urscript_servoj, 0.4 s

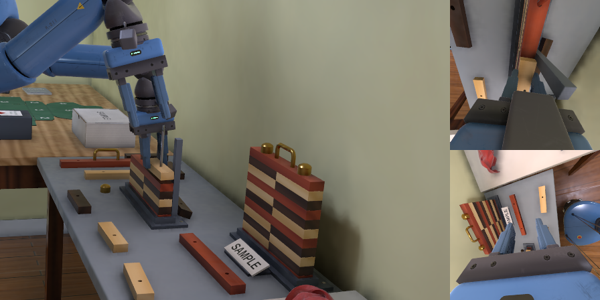R joints 30 0 132 0 -113 -116, 402 -398 304, 28 -16 -95, -96 5 -29, 44. L joints -32 21 71 -4 -85 123, 527 -39 126, 15 0 -99, 99 2 15, 30. Torso joints 830. Base. Camera 85 -1489 520, 38 90 -23, 93 -37 9
servoj([0.5169, 0.0018, 2.2983, 0.0007, -1.9771, -2.0167]) # right
rq_move(135) # right
servoj([-0.5520, 0.3744, 1.2398, -0.0771, -1.4889, 2.1397]) # left
rq_move(175) # left
set_torso([0.830])
set_base([0.000, 0.000, 0.0000])

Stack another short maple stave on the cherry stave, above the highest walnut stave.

servoj([0.5185, 0.0025, 2.2969, 0.0013, -1.9769, -2.0179]) # right
servoj([-0.5547, 0.3785, 1.2135, -0.0779, -1.4673, 2.1420]) # left
rq_move(255) # left
